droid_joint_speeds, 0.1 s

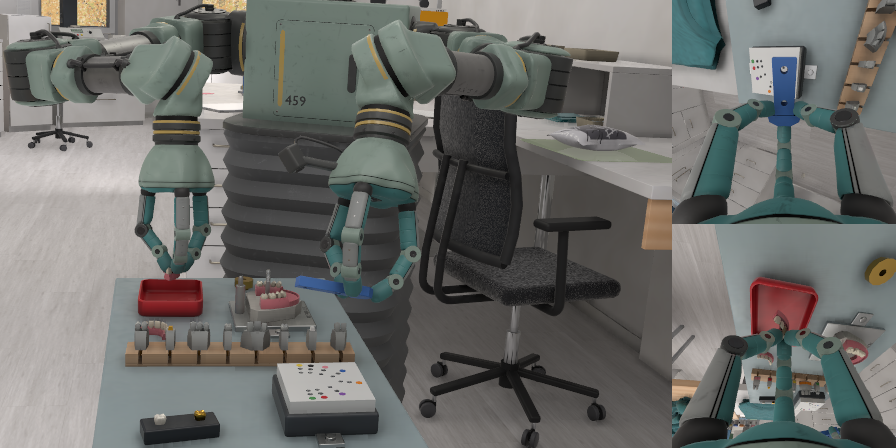R joints 82 26 -82 98 -137 106 126, 540 -83 60, 15 8 -99, -2 100 8, 1, tips 0 -11 146, 7 5 146, -6 4 146. L joints 89 23 -84 62 -134 89 -114, 727 183 114, 41 -2 -91, -56 -80 -23, 22, tips 0 20 146, 17 -9 147, -16 -9 146. Torso joints 395. Base. Camera 1608 321 381, -96 -18 -22, -20 98 6

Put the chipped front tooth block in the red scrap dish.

[-0.17, 0.05, -0.03, 0.02, -0.10, -0.12, 0.04, 1.00, 0.000, 0.000, 0.000, 0.000, 0.000, 0.000, 0.000, 0.000, 0.000, 0.00, 0.00, 0.00, -0.01, 0.00, 0.00, 0.00, 0.95, 0.000, 0.000, 0.000, 0.000, 0.000, 0.000, 0.000, 0.000, 0.000, 0.000, 0.000, 0.000, 0.00]
